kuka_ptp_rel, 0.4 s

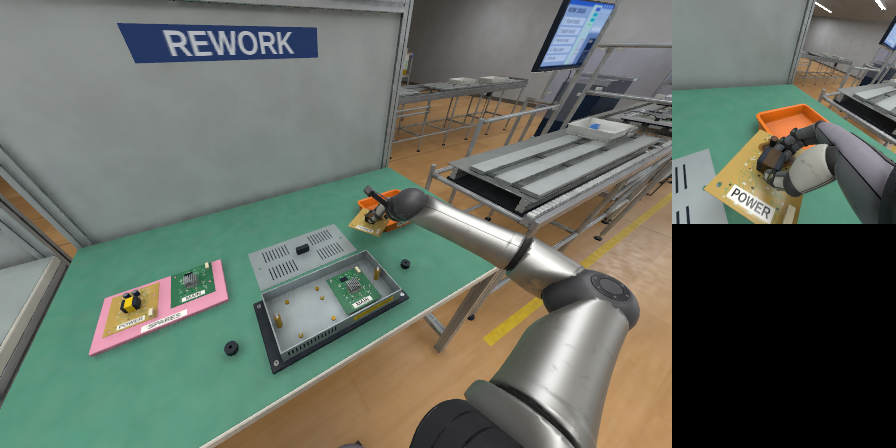R joints 145 84 39 105 -119 -57 98, 544 -392 896, 47 30 -83, 53 -85 -1, 22, tips 12 22 104, 20 57 105, 5 57 105, -9 36 47. Torso joints 621. Base. Camera 126 -43 1305, 68 -36 -63, -47 -88 0

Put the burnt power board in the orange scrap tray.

PTP_REL {A1 -9.65, A2 -14.06, A3 -1.37, A4 -21.54, A5 4.69, A6 4.57, A7 9.26}
GRIP(6.8)
